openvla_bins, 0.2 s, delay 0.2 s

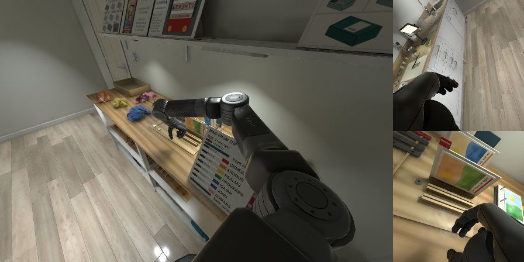R -121 32 748, -22 79 57, 78 -20 59, 28, tips 15 25 124, 24 68 125, 6 69 125, -10 41 66, -22 39 59. L -473 300 62, 0 78 62, 96 18 -22, 96, tips 15 12 123, 21 -106 124, 4 -106 125, -13 -107 122, -28 -104 102. Base. Head -43 39. Camera 617, 0 -78 -62

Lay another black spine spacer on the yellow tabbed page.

124 127 127 128 128 127 75 128 128 128 128 128 128 128 128 128 128 128 128 128 128 128 128 128 128 128 128 128 255 128 128 128 128 128 128 128 128 128 128 128 128 128 128 128 128 128 128 128 128
